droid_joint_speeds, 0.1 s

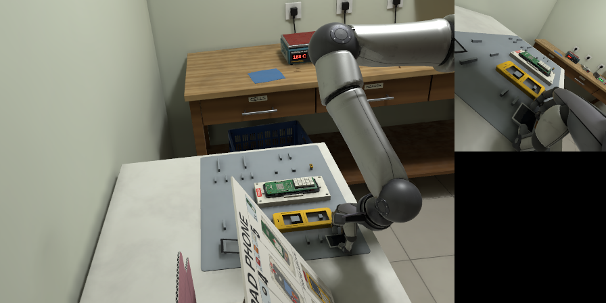R joints 100 14 48 114 81 90 26, 382 -89 823, 29 -5 -96, -17 -99 0, 19, tips 14 17 91, 14 60 92, 5 37 62, -8 34 55. Torso joints 779. Base. Camera 696 491 1418, -16 -85 -50, -97 24 -9

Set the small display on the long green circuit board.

[0.02, 0.02, 0.01, 0.02, 0.01, 0.01, -0.01, 0.94, 0.000, 0.024, -0.003, 0.000, -0.017, -0.005, 0.000, -0.002, -0.019, 0.000, -0.001, -0.013, 0.000, 0.000, 0.000, 0.00]
